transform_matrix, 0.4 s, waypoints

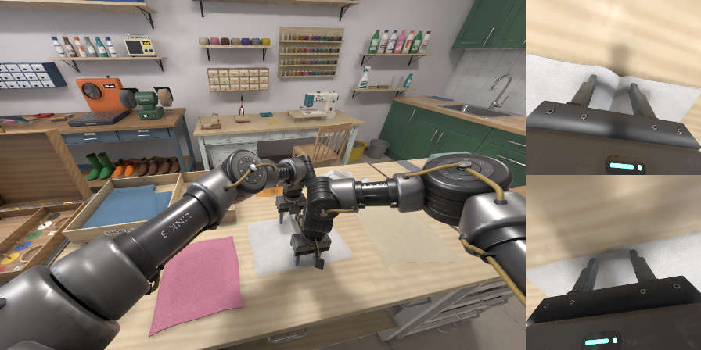R 484 -47 875, 0 0 -100, -41 91 0, 57. L 647 29 875, 1 0 -100, 40 -92 0, 58. Base. Camera 135 20 1448, 80 19 -57, 23 -97 0
right matrix: -0.914 -0.405 0.001 0.484 -0.405 0.914 0.000 -0.047 -0.001 -0.001 -1.000 0.875; gripper: 0.057
left matrix: 0.917 0.400 0.007 0.647 0.400 -0.917 0.001 0.029 0.007 0.002 -1.000 0.875; gripper: 0.058
base: 0.000 0.000 0.000

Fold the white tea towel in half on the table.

right matrix: -0.914 -0.405 0.001 0.485 -0.405 0.914 0.000 -0.047 -0.001 0.000 -1.000 0.875; gripper: 0.054
left matrix: 0.917 0.400 -0.001 0.647 0.400 -0.917 -0.001 0.028 -0.001 0.000 -1.000 0.873; gripper: 0.054
